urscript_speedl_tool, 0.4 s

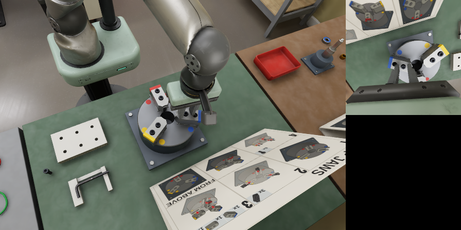R 80 482 248, 0 100 1, -96 0 -29, 22. Base. Camera 618, 8 89 44, 100 -9 0

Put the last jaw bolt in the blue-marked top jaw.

speedl(in_tool([0.006, 0.131, -0.074, 0.12, 0.28, 0.12]), a=5)
rq_move(205)
set_base([0.000, 0.000, 0.000])
